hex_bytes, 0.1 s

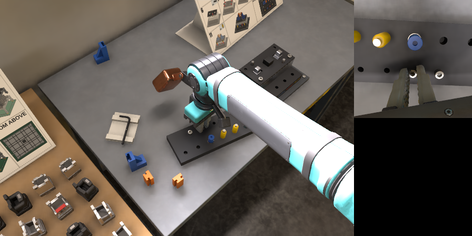R 76 789 483, 0 100 -1, -74 -1 -67, 13. Camera 823, 0 84 54, 100 0 0

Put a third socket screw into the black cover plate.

7F9801801800800800FFF
